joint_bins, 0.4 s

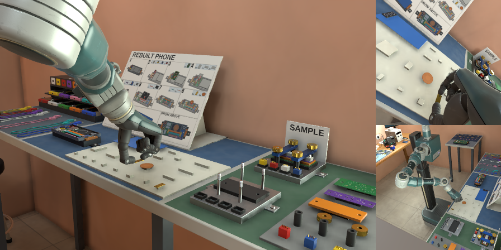R joints 69 79 -97 125 34 -50 68, 451 -270 42, 0 0 -100, 100 1 0, 8, tips 18 30 107, 18 63 108, 6 44 66, -10 41 59, -21 40 54. Torso joints 685. Base. Camera -48 -876 332, 72 65 -25, 68 -74 1

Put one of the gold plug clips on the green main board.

136 67 129 133 122 72 170 0 128 128 128 128 128 128 128 128 128 128 128 128 128 128 128 128 128 128 128
